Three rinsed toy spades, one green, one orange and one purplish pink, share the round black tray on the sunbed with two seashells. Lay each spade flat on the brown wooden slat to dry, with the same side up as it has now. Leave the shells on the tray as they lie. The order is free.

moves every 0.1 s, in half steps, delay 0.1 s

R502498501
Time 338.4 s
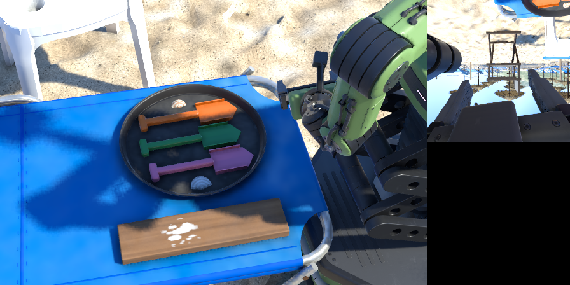C550 R545740496498546589402516489094e552656422

R502504501
R502518501e500520500
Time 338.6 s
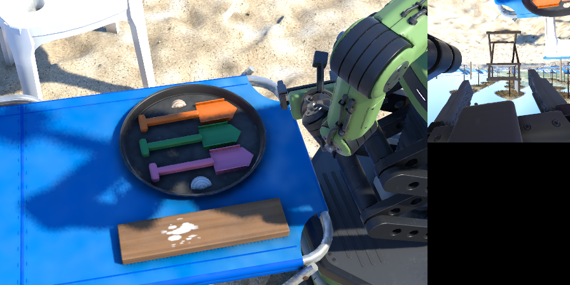C550 R545741496498545589402516490094e552656422

R500530503e500532500
R500534503e497534500
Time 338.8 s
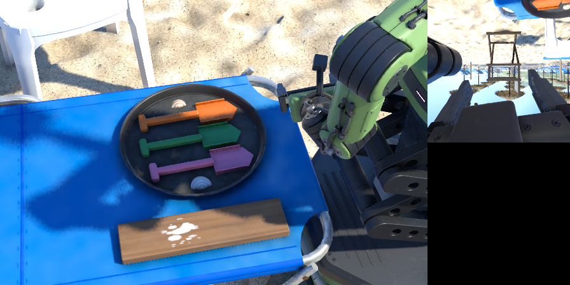C550 R545744496498546589402516490094e552658422

R500524500e500526500
R502510501e500510497
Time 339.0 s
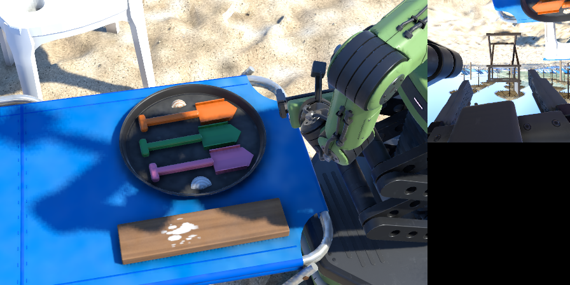C550 R545748496498546589402516489094e552662422

hold
hold
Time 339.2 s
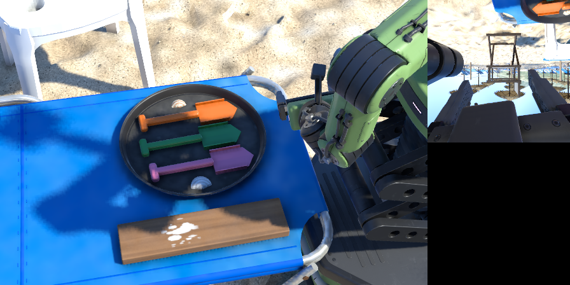C550 R545748496498546589402516489094e552663422

R500498500
hold
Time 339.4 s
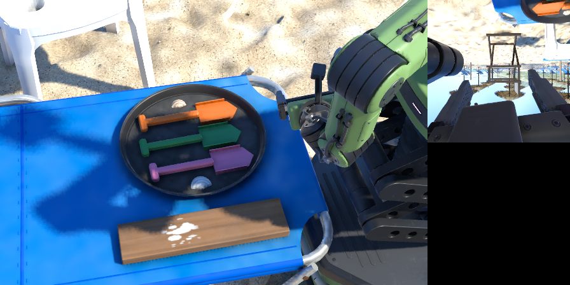C550 R545748496498546589402516489094e552663422

R497500500499500502500
R481510505493504505500
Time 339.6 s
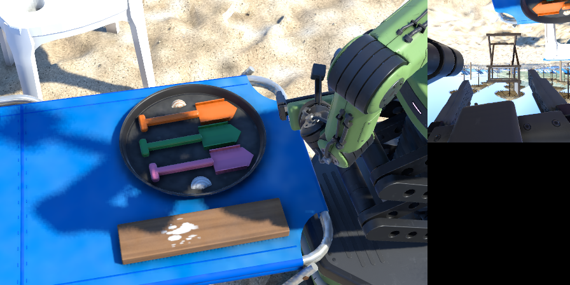C550 R545748496498545589402516489094e552663422

R464520509487510510500
R456528510476520519500
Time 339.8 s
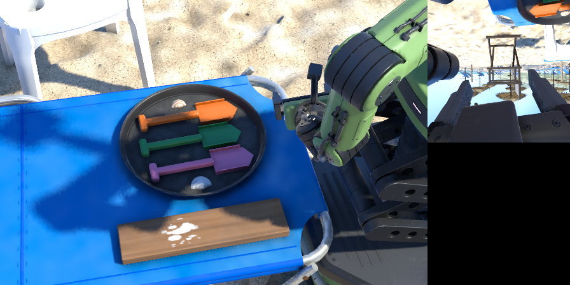C550 R542750497499548588401513491094e551663423

R454532506466526529500
R452532505461530532500
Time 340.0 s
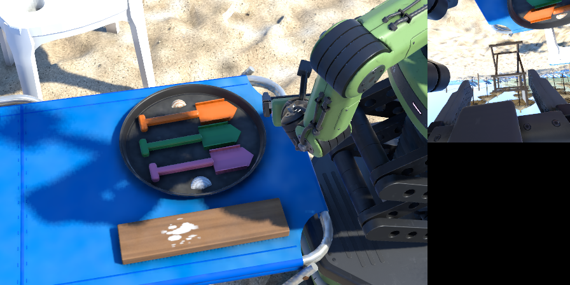C550 R537753497502557582400505499094e546662428

R451532503459532531500
R451530503461530532500
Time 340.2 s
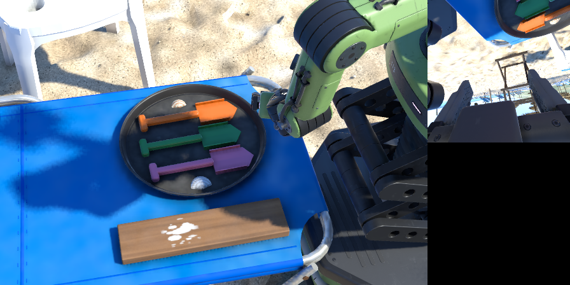C550 R532757498503569573401493511094e541657436

R451530503459530534460
R452530502459530534460
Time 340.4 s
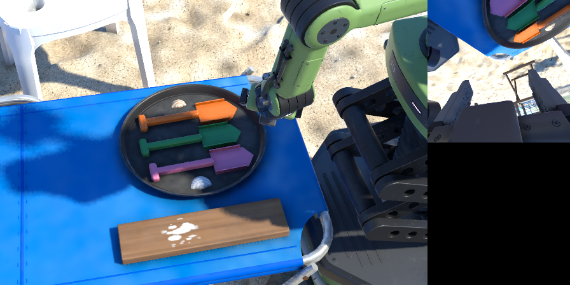C550 R527760498502579562404484523094e536654445

R450528501461530532460
R450528501461530532460
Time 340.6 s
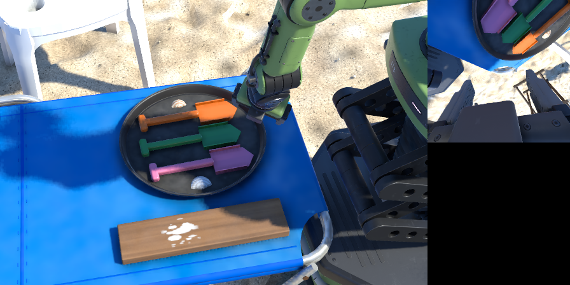C550 R521764498498587549410477537080e533651455

R450528501459530531461
R449530499459530531500
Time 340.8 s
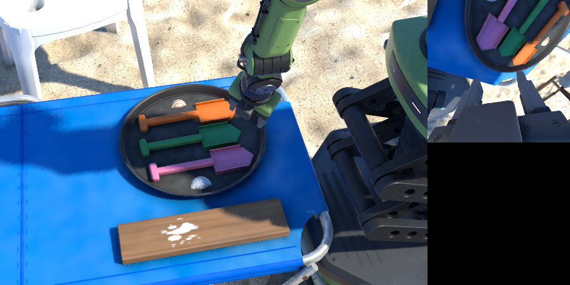C550 R516767498492593536418473551051e531650464

R450528501461530532500
R450528501461530532500
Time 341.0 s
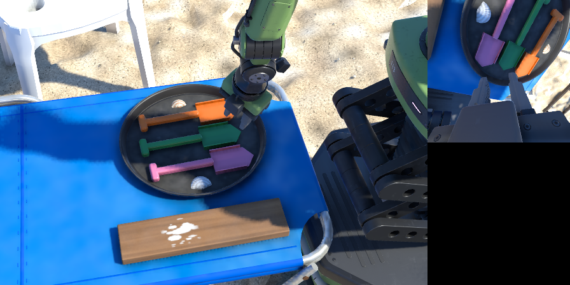C550 R511770498487596527426473561034e530650474

R450530501459530534500
R452532499459530534500
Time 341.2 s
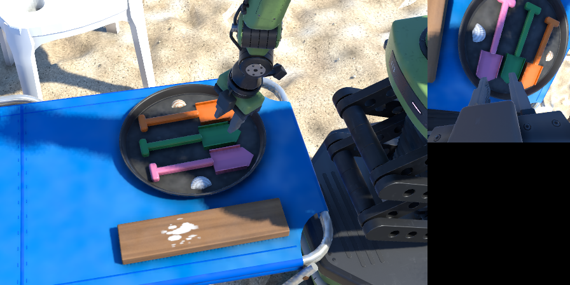C550 R504774498475596512440475576034e529652484

R453530497461530532500
R453530497461530532500
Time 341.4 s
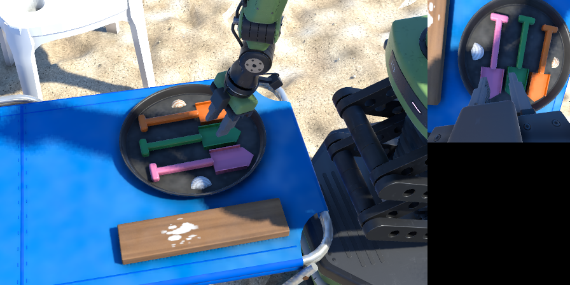C550 R500776498467594504449479583034e530657493

R454534496461528532500
R457544496466524529500
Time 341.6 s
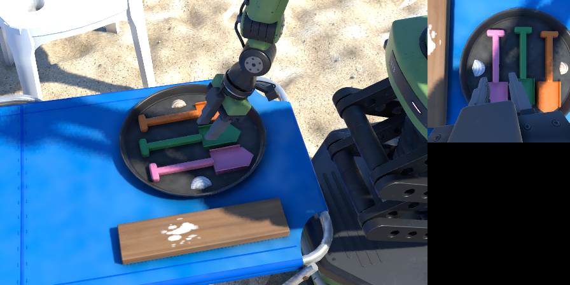C550 R494780498456589495461486591034e532663502

R458554494473520524500
R468552492484512513500
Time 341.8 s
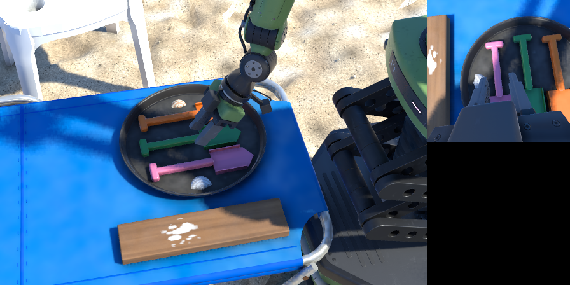C550 R488786498444582487473496596034e535672508

R482542493
R495524493
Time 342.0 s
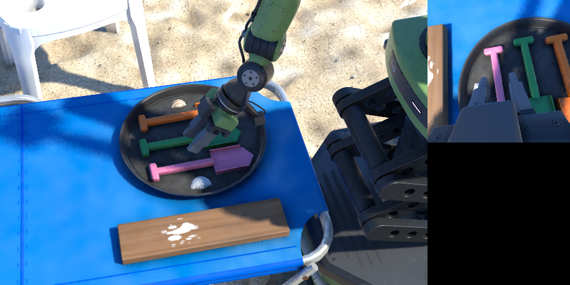C550 R484791497440579486477500597034e537682510

R501508496
hold
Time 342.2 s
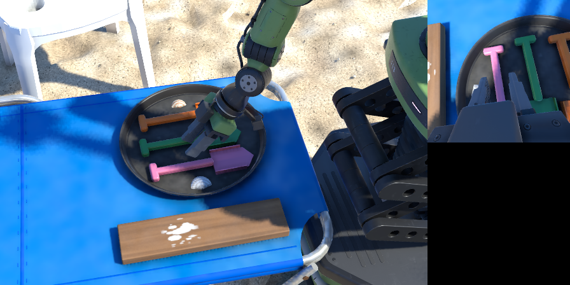C550 R484793497440579486477500597034e538685509

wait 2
R500498500
R512498502
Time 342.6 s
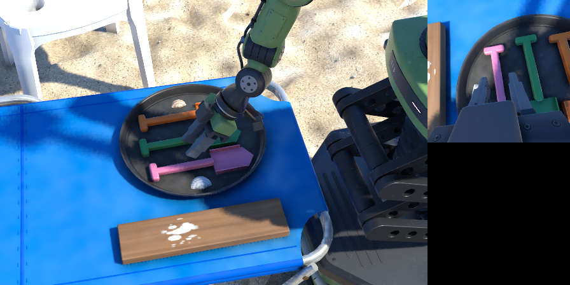C550 R484793497440579486477500597034e538685509

R530496504499500502500
R548494508
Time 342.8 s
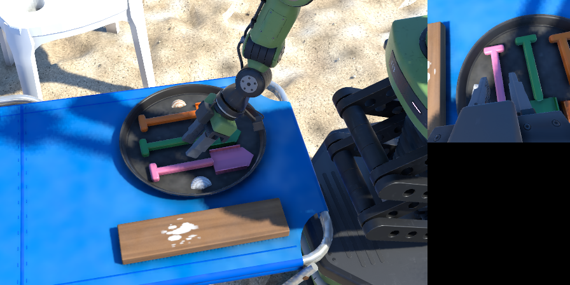C550 R485794497440579486477500597034e538685509

R564494511500500503500
R564494511
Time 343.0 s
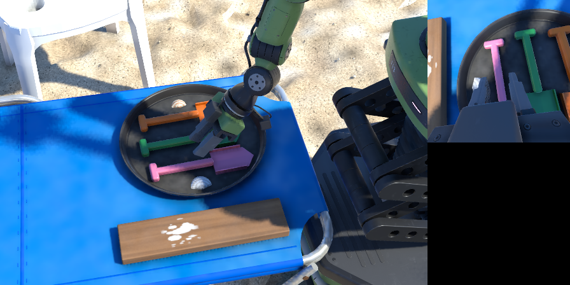C550 R488793497440579485477500597034e538684511

R552496509499500502500e517504530
R532496505e513506521
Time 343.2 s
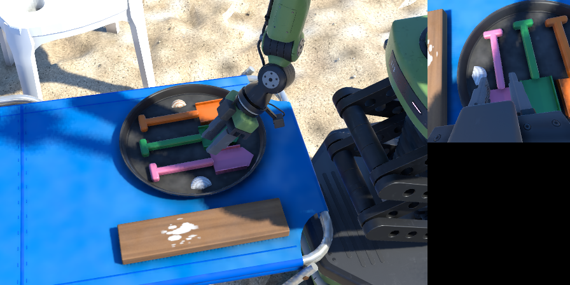C550 R497793499439578486477500597034e539684514

R514498501
hold
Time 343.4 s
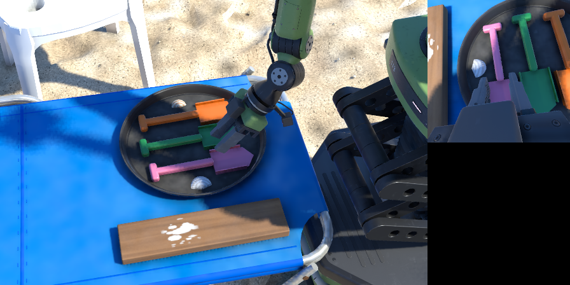C550 R501792500439578485477500597034e541684516

R501498498
hold
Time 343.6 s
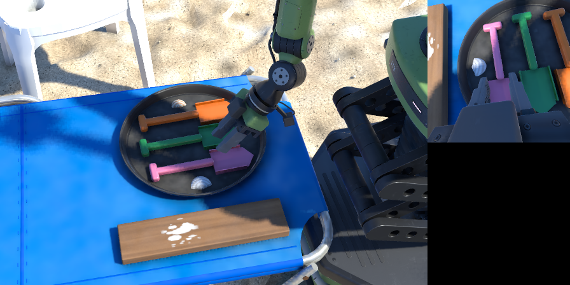C550 R501793500439578485477500597034e541684516

R494508498
R481528495500500503500
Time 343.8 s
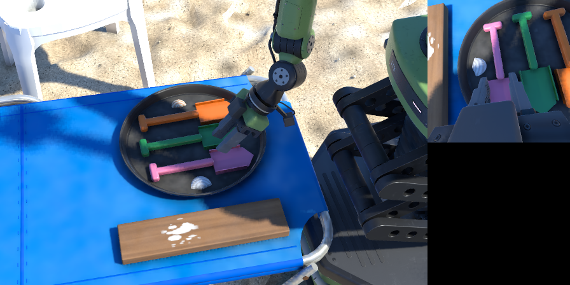C550 R501793499439578485477500597034e541684516

R474544491
R474552491
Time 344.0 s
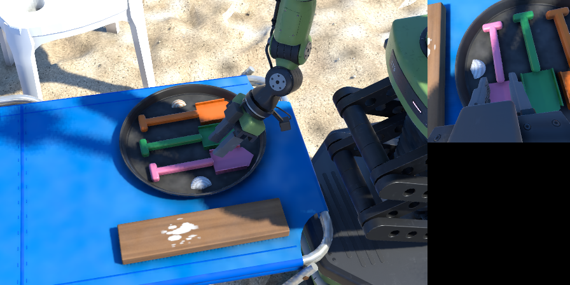C550 R499797499438577485477500597034e542688515

R478546495
R487534497
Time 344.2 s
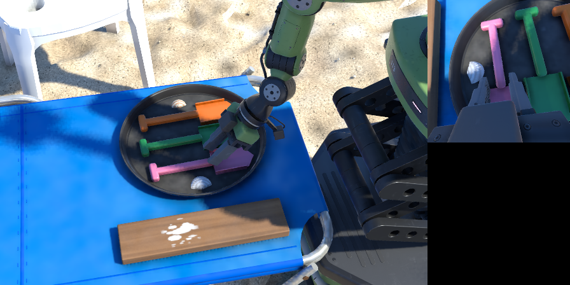C550 R496802498438577485477500597034e543694513

R494520498
hold
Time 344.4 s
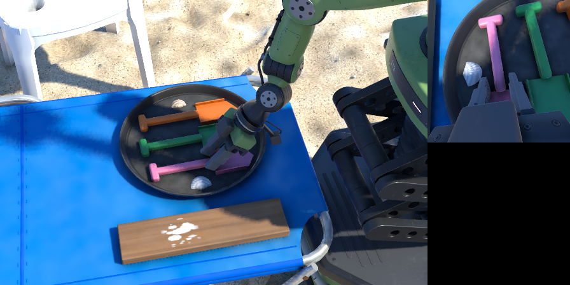C550 R494806498438577485477500597034e544698511

hold
R500496500500500500466
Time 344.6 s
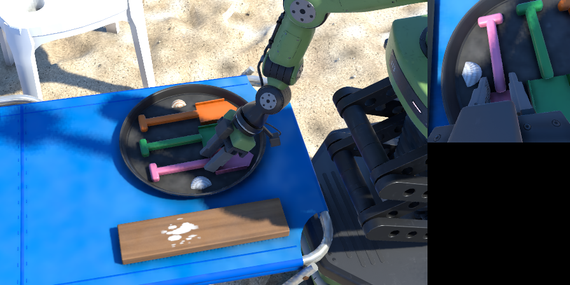C550 R494807497438577485477500597034e545700510

hold
hold
hold
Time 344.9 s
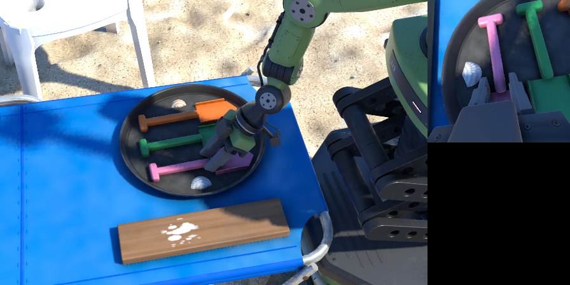C550 R494807497438577485477500597028e545699510

R502498501
hold
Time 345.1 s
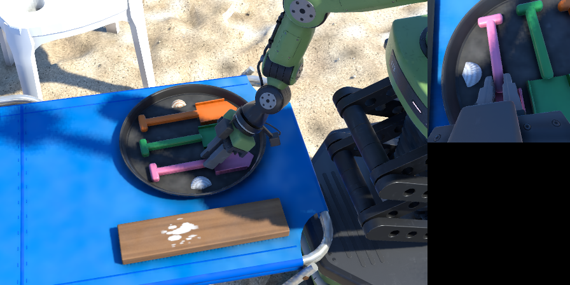C550 R494807497438577485477500597017e545699510

hold
hold
R500478500
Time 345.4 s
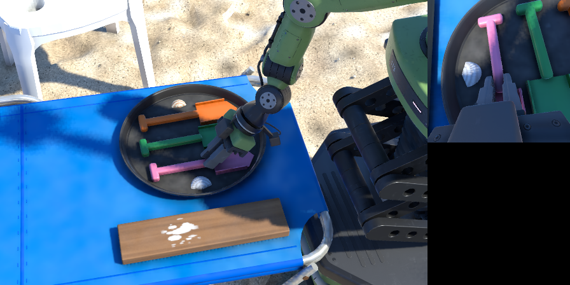C550 R494807498438577485477500597017e545699510

R503456497
R509436486500494500500
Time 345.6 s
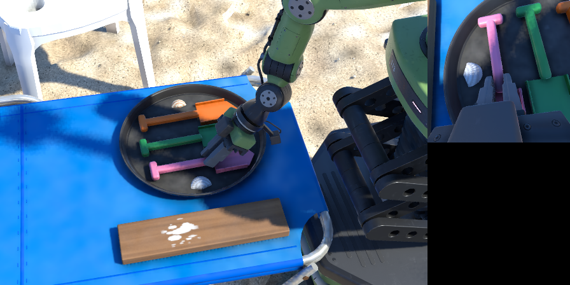C550 R494804498438577485477500597017e544698511

R521430471500486500500
R535446451500476500500
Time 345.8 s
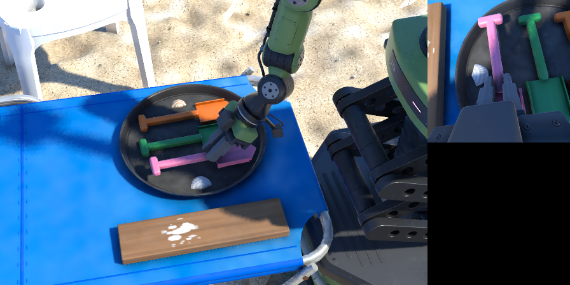C550 R495799496438577484475500597017e541691512

R549470434499470502500
R554490425499466502500
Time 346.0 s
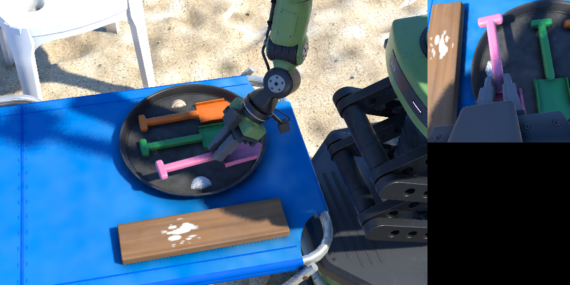C550 R500792490440577478465500594017e539685511

R556500422500466500500
R558502423500466500500
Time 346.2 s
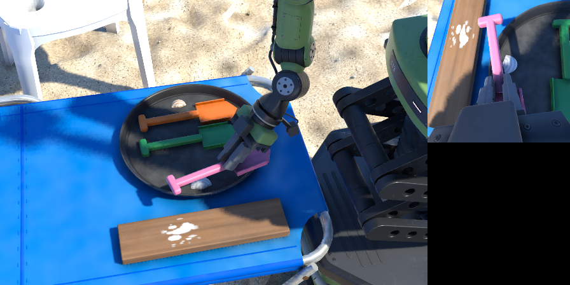C550 R504791484443577472456500590017e538685509

R557502425500466500500
R555506426500468500500
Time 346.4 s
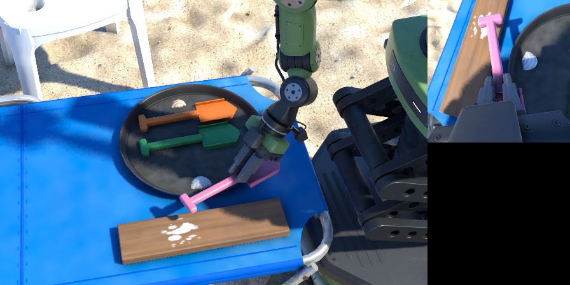C550 R512792473448577464443500582017e537686506

R553510432500472500500
R540512448499482502500
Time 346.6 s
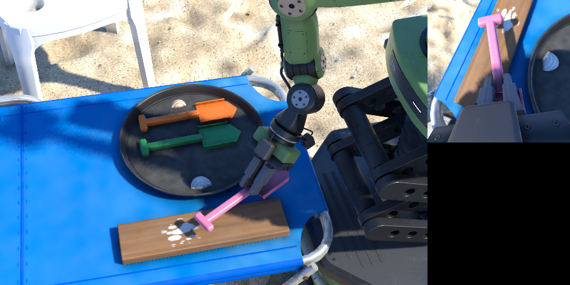C550 R518793465452577458433499575017e536688502

R529512464
R514506483
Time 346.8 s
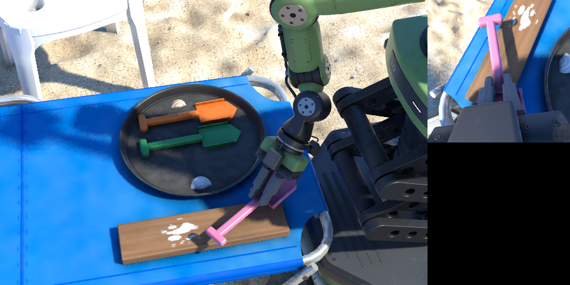C550 R521794461454577456430499571017e536691499

R504502495
hold
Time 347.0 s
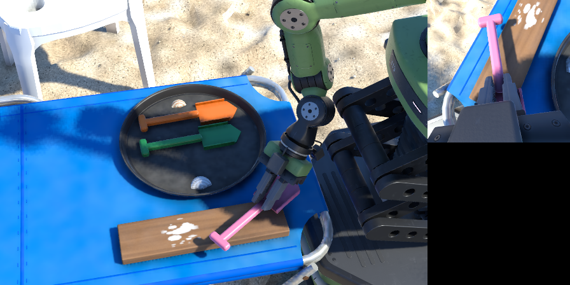C550 R523795459454577455429499571017e537692498

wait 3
R502496501
R502494501
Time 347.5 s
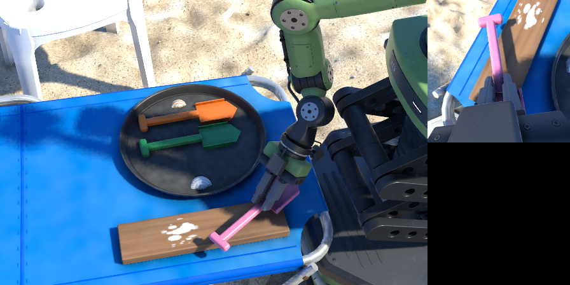C550 R523796459454577455429499571017e537693498

hold
hold
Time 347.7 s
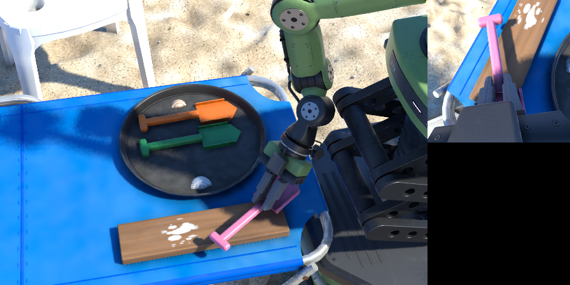C550 R523795459454577455429499571017e537692498

hold
R500516500498498499500
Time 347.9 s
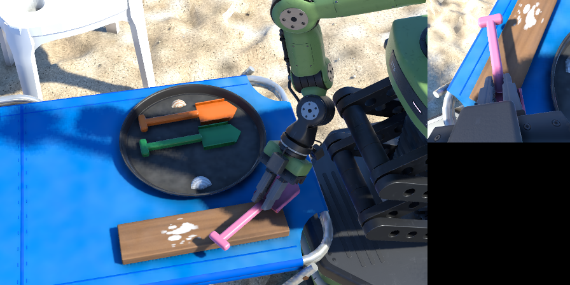C550 R523795459454577455429499571017e537692498

R497532500498496499500
R497530500
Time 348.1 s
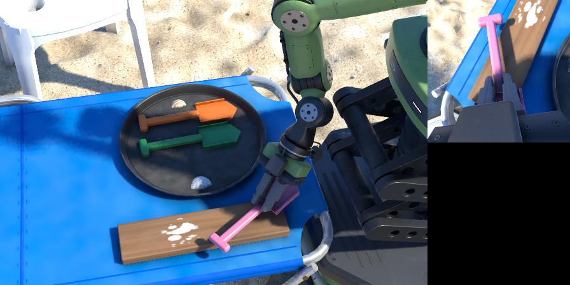C550 R523798459455577454429500570017e537693498

R500522500500500500517
R503512500
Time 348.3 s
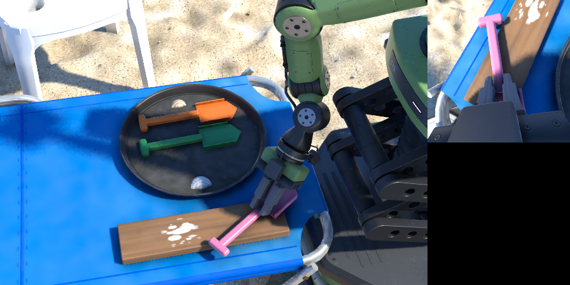C550 R523801459456577454428501570017e539696498

hold
hold
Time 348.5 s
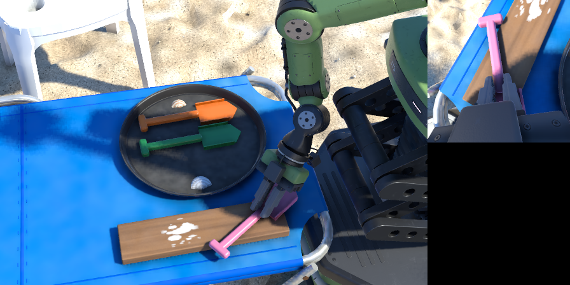C550 R523802459456577454428501570018e539698498

hold
hold
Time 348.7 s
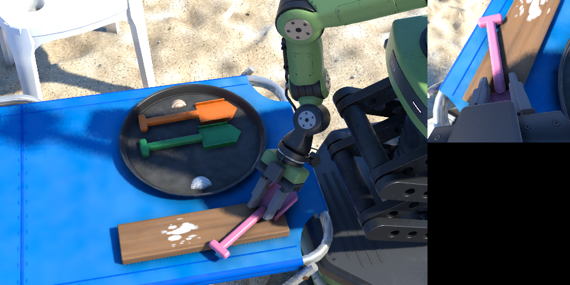C550 R523802459456577454428501570034e539698498

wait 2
R500474503
R495450509e484456516
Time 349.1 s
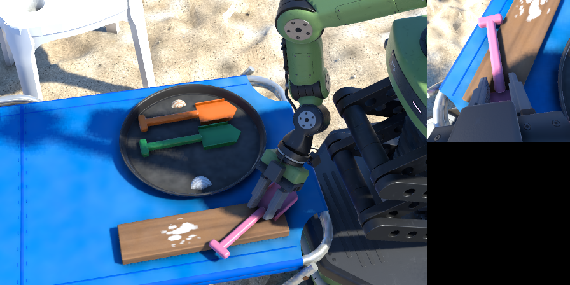C550 R523802459456577454428501570034e539698498

R482440537500508500500
R468446567499518502500
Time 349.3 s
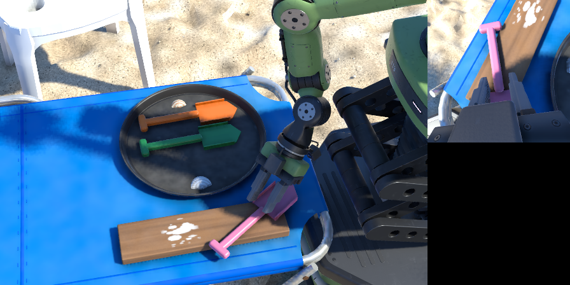C550 R522797460456577454428500570034e537693499

R457468587499526502500
R451490597499530502500
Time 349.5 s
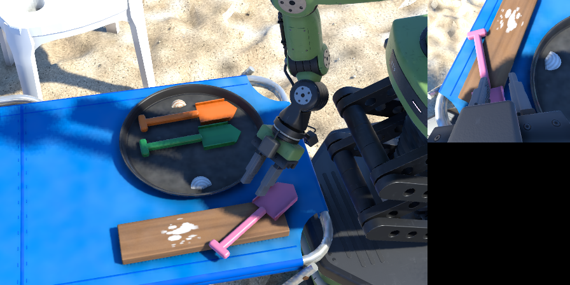C550 R519791467452577457433500574034e537688504

R450502604499532502500
R449504606500532503500
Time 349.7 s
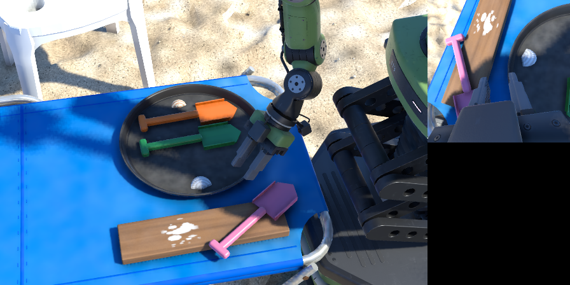C550 R512790480446576464444500583034e538686509

R450504604500532503500
R452502603499532502500
